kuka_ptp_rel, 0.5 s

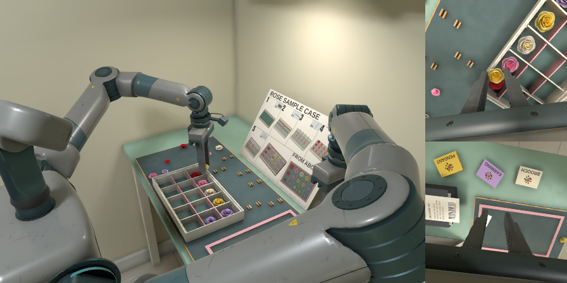R joints 131 35 -126 92 -58 81 -39, 627 -255 173, 0 0 -100, -99 13 0, 34. L joints 115 44 -110 106 -74 83 5, 582 246 85, 1 0 -100, -80 -60 -1, 32. Torso joints 528. Base. Camera 76 -582 727, 48 73 -49, 82 -57 -5

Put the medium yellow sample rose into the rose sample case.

R: PTP_REL {A1 -0.06, A2 0.02, A3 -0.03, A4 0.06, A5 -0.05, A6 -0.09, A7 0.03}
L: PTP_REL {A1 0.77, A2 -7.86, A3 2.72, A4 11.05, A5 1.12, A6 -3.94, A7 18.22}
L: GRIP(24.6)
SET_torso({t1 0.9})
